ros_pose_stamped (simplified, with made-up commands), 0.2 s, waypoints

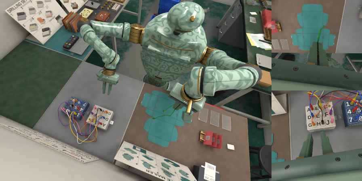R 497 -271 191, 61 5 -79, 8 -100 0, 21. L 520 100 386, 0 1 -100, -22 -98 -1, 2. Base. Camera 758 -29 875, -44 -11 -89, -35 93 6
right_pose: {position: {x: 0.4966, y: -0.2711, z: 0.1911}, orientation: {x: -0.946, y: -0.038, z: -0.322, w: 0.013}}
right_gripper: {position: 0.0206}
left_pose: {position: {x: 0.5202, y: 0.1000, z: 0.3863}, orientation: {x: -0.994, y: 0.109, z: 0.000, w: 0.003}}
left_gripper: {position: 0.0018}
base: {forward: 0.0000, left: 0.0000, turn_left: 0.000}

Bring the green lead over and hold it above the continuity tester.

right_pose: {position: {x: 0.4968, y: -0.2707, z: 0.1909}, orientation: {x: -0.946, y: -0.039, z: -0.322, w: 0.013}}
left_pose: {position: {x: 0.5044, y: 0.0658, z: 0.3858}, orientation: {x: -0.981, y: 0.195, z: 0.003, w: 0.000}}
left_gripper: {position: 0.0000}
base: {forward: 0.0000, left: 0.0001, turn_left: 0.000}
